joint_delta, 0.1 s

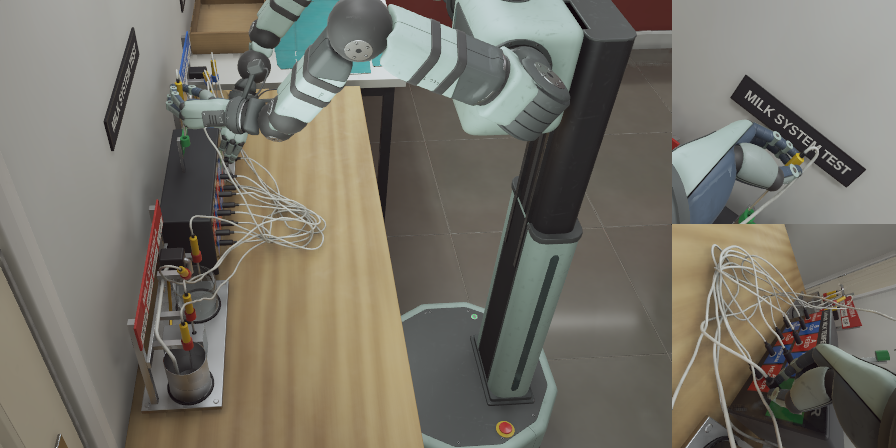R joints 108 1 -8 82 -41 -1 -80, 574 -122 100, 34 -6 -94, 14 99 -1, 0, tips 11 30 104, 14 48 105, 6 37 56, -8 32 50. L joints 122 4 18 101 -25 59 51, 639 6 350, 54 -84 -2, -84 -54 2, 7, tips 12 -28 104, 21 -47 106, 6 -48 105, -9 -36 47. Torso joints 833. Base. Camera 437 1112 1039, -6 -73 -68, -100 7 1

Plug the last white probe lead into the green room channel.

R493501502483503496505500t504519492i503482492m500500500r500500500 L513505503516502501499493t502481493i497512495m499510495r500500500
